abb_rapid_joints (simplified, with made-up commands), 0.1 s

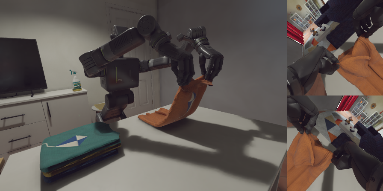R joints 105 15 -70 51 -109 72 -160, 726 -87 231, 0 9 -100, 96 27 3, 0, tips 18 45 122, 22 61 127, 3 57 125, -13 50 122, -28 52 109. L joints 105 13 -68 49 70 -72 21, 728 73 231, 0 -9 -100, -96 26 -2, 0, tips 16 -38 124, 22 -52 126, 9 -53 127, -13 -47 122, -28 -49 109. Torso joints 179. Base. Camera 1021 -463 293, -80 55 -22, 58 81 -7
T_ROB_R: MoveAbsJ [104.8,15.4,-69.8,50.7,-108.6,71.6,-159.7], v10, fine, tool0;
T_ROB_R: g_MoveTo 0.0;
T_ROB_R: Set_thumb [18.0,45.5,121.7];
T_ROB_R: Set_index [22.3,61.1,126.7];
T_ROB_R: Set_middle [2.9,56.7,125.3];
T_ROB_R: Set_ring [-12.5,49.7,121.7];
T_ROB_R: Set_little [-27.6,52.4,109.0];
T_ROB_L: MoveAbsJ [104.6,13.0,-68.5,48.6,69.8,-72.1,20.5], v10, fine, tool0;
T_ROB_L: g_MoveTo 0.0;
T_ROB_L: Set_thumb [15.7,-38.4,124.2];
T_ROB_L: Set_index [22.3,-52.1,126.1];
T_ROB_L: Set_middle [8.8,-52.7,126.7];
T_ROB_L: Set_ring [-12.9,-47.3,122.1];
T_ROB_L: Set_little [-27.8,-49.2,109.2];
Set_torso [178.6];
Set_base [0.0,0.0,0.0];

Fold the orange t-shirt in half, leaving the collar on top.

T_ROB_R: MoveAbsJ [105.3,14.1,-69.7,47.7,-108.4,71.1,-161.3], v150, fine, tool0;
T_ROB_R: Set_thumb [20.6,75.3,104.0];
T_ROB_R: Set_index [19.3,34.8,115.2];
T_ROB_R: Set_middle [4.2,45.2,119.4];
T_ROB_R: Set_ring [-12.5,49.6,121.7];
T_ROB_R: Set_little [-27.5,52.4,109.0];
T_ROB_L: MoveAbsJ [105.2,11.3,-68.2,44.8,70.1,-71.6,18.5], v200, fine, tool0;
T_ROB_L: Set_thumb [20.4,-77.6,101.9];
T_ROB_L: Set_index [18.3,-28.2,114.0];
T_ROB_L: Set_middle [4.6,-39.3,118.6];
T_ROB_L: Set_ring [-12.7,-46.7,121.8];
T_ROB_L: Set_little [-27.8,-49.2,109.1];
Set_base [0.1,0.0,0.0];
